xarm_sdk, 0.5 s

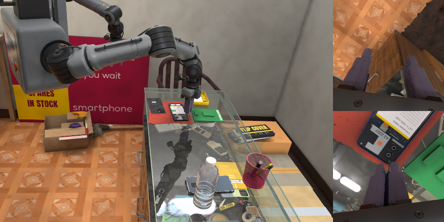R 582 -309 1021, 0 0 -100, 93 37 0, 9. L 474 253 1061, 0 -1 -100, 100 0 0, 50. Base. Camera -258 -1244 1723, 52 69 -50, 82 -56 9
right.set_servo_cartesian([581.6, -308.9, 1021.0, -179.9, 0.0, 111.9])
right.set_gripper_position(81)
left.set_servo_cartesian([474.2, 252.5, 1061.4, 180.0, 0.4, 90.1])
left.set_gripper_position(453)
base.move(0.0, 0.0, 0.0)

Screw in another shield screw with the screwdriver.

right.set_servo_cartesian([582.4, -308.6, 1017.3, -179.9, 0.0, 96.0])
right.set_gripper_position(0)
left.set_servo_cartesian([474.2, 252.6, 1061.3, 180.0, 0.4, 90.1])
base.move(-0.1, 0.0, 0.0)
